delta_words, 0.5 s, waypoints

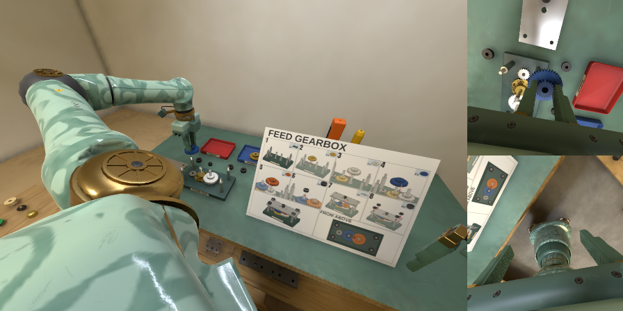R 295 275 41, 0 100 0, 47 0 -88, 110. L -169 391 549, 0 100 -1, 38 1 92, 26. Base. Head 62 39. Camera 524, 0 63 78, 100 0 0

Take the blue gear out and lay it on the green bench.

R right 0 L left 53 down 53 away 91 ccw 1 close 26 B501500500 E498500
